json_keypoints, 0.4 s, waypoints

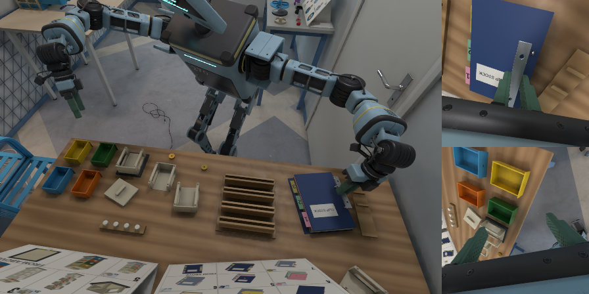R 633 -244 962, 23 34 -91, -50 -76 -41, 100. L 361 721 885, 15 -21 -97, -60 76 -26, 17. Base. Camera 913 569 1583, -54 -33 -78, -54 84 2
{"right": {"points": [606.0, -285.2, 1071.5, 663.4, -198.4, 986.7, 603.4, -290.0, 937.4]}, "left": {"points": [342.3, 745.3, 1000.9, 349.5, 734.7, 880.2, 371.6, 706.8, 889.6]}, "base": [0.0, 0.0, 0.000]}

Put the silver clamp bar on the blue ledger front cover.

{"right": {"points": [606.0, -285.3, 1071.4, 663.4, -198.5, 986.7, 603.3, -290.1, 937.3]}, "left": {"points": [335.2, 751.8, 986.7, 348.5, 736.0, 868.0, 360.4, 720.7, 873.1]}}
